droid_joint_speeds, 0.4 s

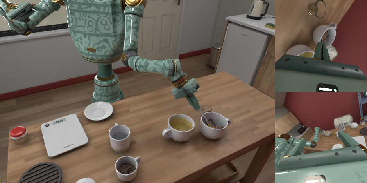R joints 29 46 -13 125 -84 62 -33, 389 -118 451, 19 98 -7, 92 -21 -34, 110. L joints 32 1 59 91 -15 -77 -54, 377 652 126, 16 65 -74, 17 72 67, 3. Torso joints 502. Camera 1127 630 697, -78 -27 -57, -33 95 0

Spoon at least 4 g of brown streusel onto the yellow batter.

[0.00, 0.00, 0.01, 0.00, 0.00, 0.00, 0.00, 0.00, -0.33, -0.12, -0.21, 0.02, -0.47, 0.70, 0.27, 1.00, -0.001]
